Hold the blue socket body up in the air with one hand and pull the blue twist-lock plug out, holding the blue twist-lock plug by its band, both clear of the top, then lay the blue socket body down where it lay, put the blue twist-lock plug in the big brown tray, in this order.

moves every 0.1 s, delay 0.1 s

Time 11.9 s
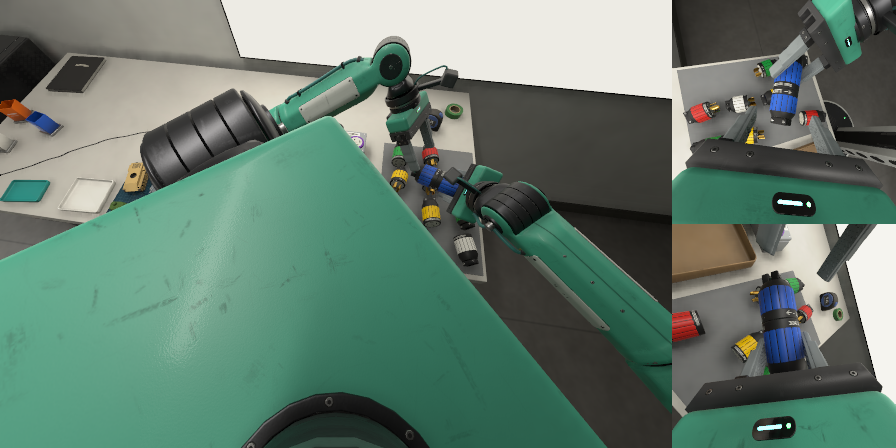C565 R569629337492571570534436569049e621590219 L551618346547579461446491416078e444619358

L510519488
L511519489
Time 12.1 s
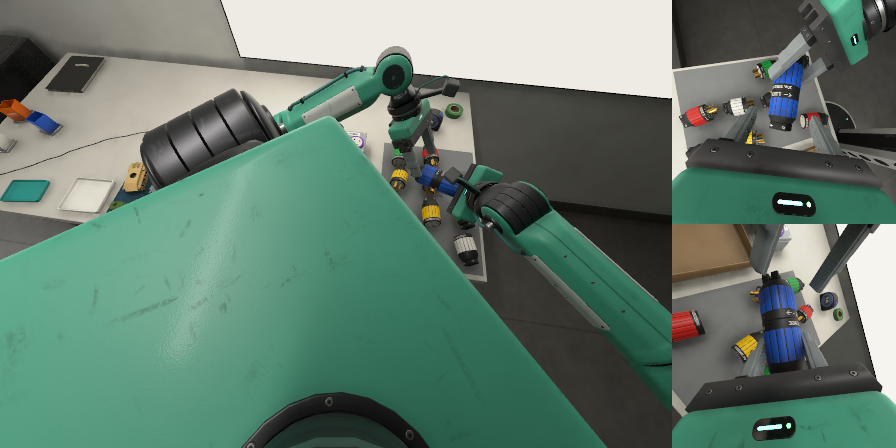C565 R569629337492571570534436569049e621590219 L553622344548579462446492416078e445622356

L510517490
L508514492
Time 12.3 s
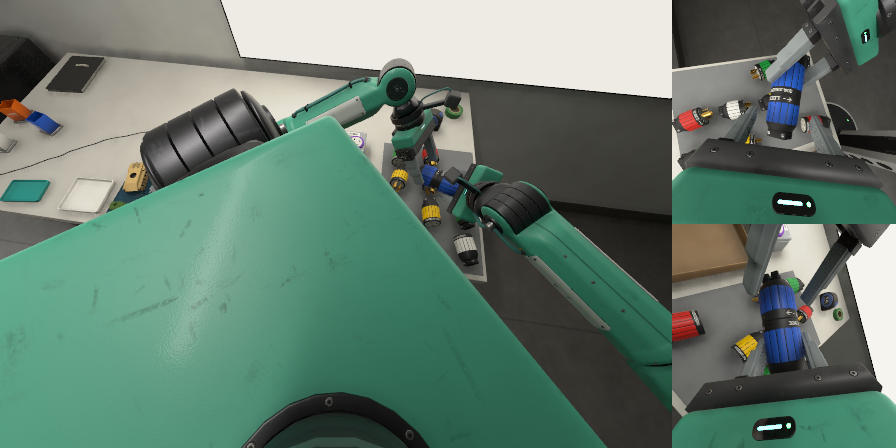C565 R569629337492571570534436569049e621590219 L556626342548579462446492416078e446624354

L506509493
L503505495
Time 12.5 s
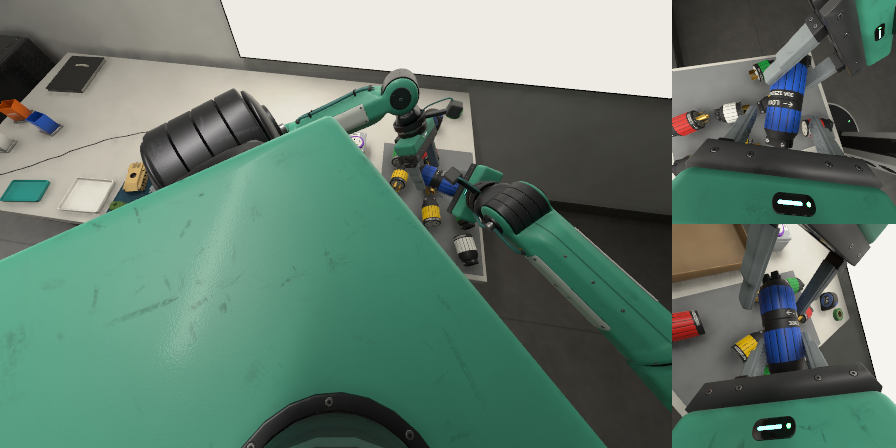C565 R569629337492571570534436569049e621590219 L558629340548579462446492416078e447625353

L501502497
hold
